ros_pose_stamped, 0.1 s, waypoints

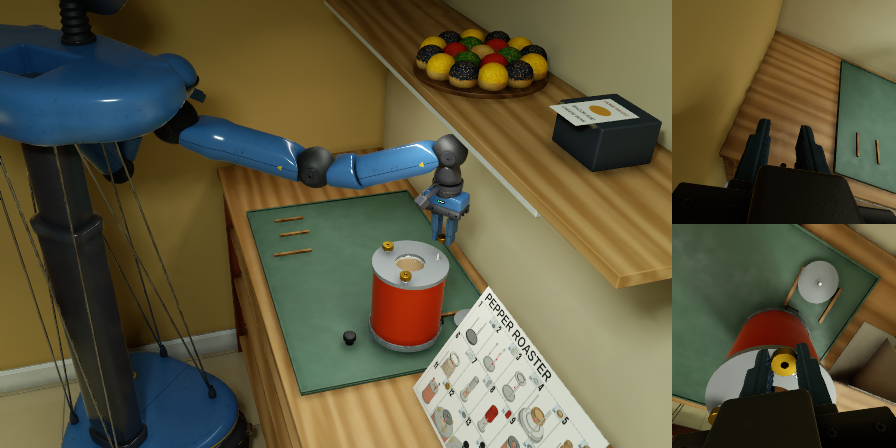R 224 -871 253, 0 -3 -100, -15 -99 3, 26. L 502 53 314, 61 -58 -54, -62 -78 13, 28. Base. Camera -1066 -1267 1156, 74 39 -55, 47 -88 1
right_pose: {position: {x: 0.2239, y: -0.8711, z: 0.2529}, orientation: {x: 0.997, y: -0.077, z: 0.002, w: 0.014}}
right_gripper: {position: 0.0257}
left_pose: {position: {x: 0.5022, y: 0.0527, z: 0.3137}, orientation: {x: 0.840, y: -0.260, z: 0.427, w: 0.212}}
left_gripper: {position: 0.0282}
base: {forward: 0.0000, left: 0.0000, turn_left: 0.000}

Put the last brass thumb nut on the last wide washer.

right_pose: {position: {x: 0.1939, y: -0.8764, z: 0.2554}, orientation: {x: 1.000, y: -0.029, z: 0.001, w: 0.005}}
right_gripper: {position: 0.0144}
left_pose: {position: {x: 0.5017, y: 0.0526, z: 0.3139}, orientation: {x: 0.841, y: -0.263, z: 0.423, w: 0.209}}
base: {forward: 0.0000, left: 0.0003, turn_left: 0.001}
